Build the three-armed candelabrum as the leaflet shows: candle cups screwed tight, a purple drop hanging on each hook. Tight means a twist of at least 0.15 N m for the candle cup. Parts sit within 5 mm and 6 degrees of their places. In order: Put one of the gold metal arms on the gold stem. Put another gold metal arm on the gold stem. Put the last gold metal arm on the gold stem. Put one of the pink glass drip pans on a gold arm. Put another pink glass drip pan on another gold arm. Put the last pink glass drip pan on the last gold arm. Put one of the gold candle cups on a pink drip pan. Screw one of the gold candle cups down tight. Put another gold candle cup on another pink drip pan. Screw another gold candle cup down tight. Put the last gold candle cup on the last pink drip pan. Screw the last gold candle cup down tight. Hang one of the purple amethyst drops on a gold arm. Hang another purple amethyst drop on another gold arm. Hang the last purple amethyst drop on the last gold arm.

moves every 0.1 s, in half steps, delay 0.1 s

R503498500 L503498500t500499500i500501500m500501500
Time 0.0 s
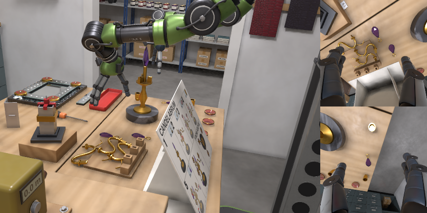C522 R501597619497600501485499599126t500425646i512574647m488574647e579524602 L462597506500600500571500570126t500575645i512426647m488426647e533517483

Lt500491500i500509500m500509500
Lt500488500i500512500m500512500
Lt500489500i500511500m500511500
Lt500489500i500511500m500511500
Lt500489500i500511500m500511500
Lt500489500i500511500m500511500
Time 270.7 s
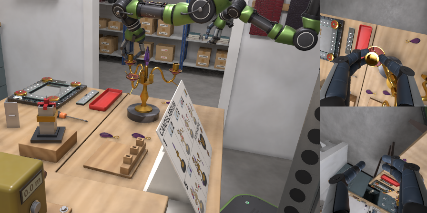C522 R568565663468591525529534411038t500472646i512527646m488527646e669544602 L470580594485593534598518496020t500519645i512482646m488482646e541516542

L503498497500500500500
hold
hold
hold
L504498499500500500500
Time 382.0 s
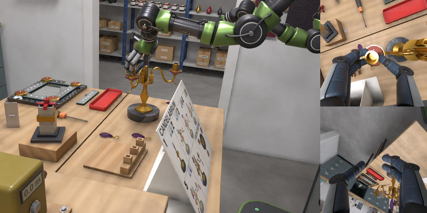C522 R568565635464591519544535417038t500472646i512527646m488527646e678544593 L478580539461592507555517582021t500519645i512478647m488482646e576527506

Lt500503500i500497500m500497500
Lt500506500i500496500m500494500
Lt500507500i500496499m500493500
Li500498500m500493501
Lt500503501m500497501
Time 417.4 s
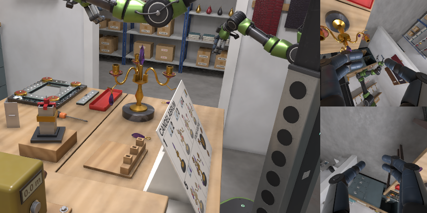C522 R581580673476591532504534406038t500472646i512527646m488527646e662558589 L439535576552567553482448583044t500531629i512470631m488470631e499520527

hold
L503498500
Rt500498501i500502501m500503501
Rt500486504i500513504m500514504
Rt500471504i500527504m500530504
Rt500462500i500540500m500536501
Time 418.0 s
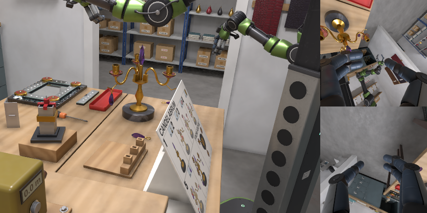C522 R581580673476591532504534406062t500460649i512539650m488539650e662558589 L439534577551567553482448583044t500531629i512470631m488470631e499520527

Rt500466497m500534497
Rt500478496i500523496m500522496
hold
hold
Rt500499499
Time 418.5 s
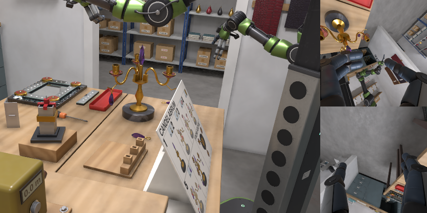C522 R581580673476591532504534406126t500425646i512574647m488574647e662558589 L439534577551567553482448583044t500531629i512470631m488470631e499520527

R503502500 L504500499
R503512500e497512503 L504510499e499510501
R503526500e497528503 L504524499e499524501
R504544499e499544501 L504542499e499542501
R503556500e500552500 L503556500e499550501
R503566500e500554500 L503564500e499554501
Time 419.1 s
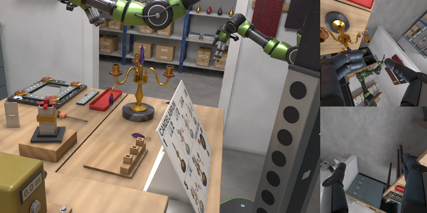C522 R581585673476591532504534406126t500425645i512574647m488574647e662564588 L440539576551567553482448583044t500531629i512470631m488470631e499526527

R503562500e500554500 L503560500e499554501
R504556499e499554501 L504554499e499552501
R503550497e499554501 L504550499e499552501
R501550499e497554503 L504550499e499552501
R501554499e497554503 L504552499e499552501
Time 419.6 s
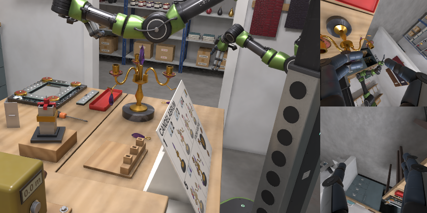C522 R581597673476591532504534406126t500425645i512574647m488574647e662576588 L439552576551567553482448583044t500531629i512470631m488470631e500537527

R503552500e497554503 L503550500e499552501
R503554500e499554501 L503552500e499552501
R503552500e499554501 L503552500e499552501
R503554500e499554501 L504552499e499552501
R503546500e497554503 L504546499e499550501
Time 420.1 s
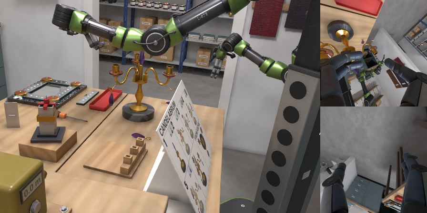C522 R581609673476591532504535406126t500425645i512574647m488574647e662587588 L439564577551567553482448583044t500531629i512470631m488470631e499549527

R503534500e496550504 L504532499e496546501
R503518500 L503516500
L503504500
hold
hold
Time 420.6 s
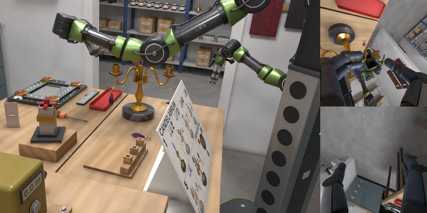C522 R581614674476591533504535406126t500425645i512574647m488574647e662593589 L439569577551567553482448583044t500531629i512470631m488470631e499555527

hold
hold
R489506494490512507500t500505501i500496500m500496500
R475512487481526515500t500513501i500488500m500488500
R452524479471546521500t500512500
R435532472466562522500t500510499i500490499m500490499
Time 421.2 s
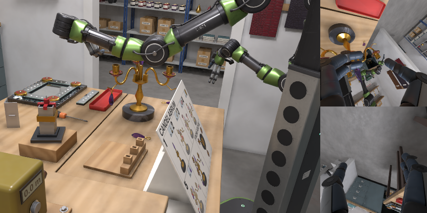C522 R578616672474592529495528404116t500433647i512566647m488566648e658593591 L440569577551567553482448583044t500531629i512470631m488470631e499555527

R421538466466572519500t500509499i500490499m500491499
R416538463468578518500t500511500i500489500m500490500
R414538461471580521500t500512500i500488500m500489500
R414534461473580524500t500512500i500488499m500488500
R416532460475580526500t500511495i500488494m500489496
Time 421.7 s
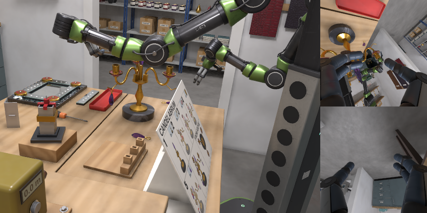C522 R561624665472594521444502417085t500449646i512550647m488551647e640589599 L439569577551567553482448583044t500531629i512470631m488470631e499555527

R416530460476580527500t500512490i500488489m500489491
R416528460476580530500t500513485i500487486m500487485
R416526460477578531500t500512488i500490489m500488487
R414522459477578531500t500502500i500499500m500499500
R416520457476578530500t500509497i500494498m500494499
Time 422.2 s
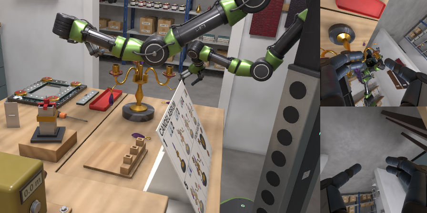C522 R542631657466591524410476463046t500468631i512531632m488531632e624582603 L439569577551567553482448583044t500531629i512470631m488470631e499555527

R416516457474580528500t500499500i500501500m500501500
R417514459472580525500t500509494i500493496m500492495
R420510456472580523500t500517488i500486493m500485491
R427508455471580521500t500499499i500500499m500499498
R437502451469580517500t500494501
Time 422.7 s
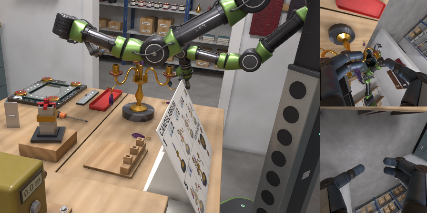C522 R524634648464589528412458523025t500480626i512522629m488522629e609571606 L439569577551567553482448583044t500531629i512470631m488470631e499555527

R448498448468580512500
R459490443466580509500
R471486438464580505500
R490476429460578501500m500501500
R507468421456576493500
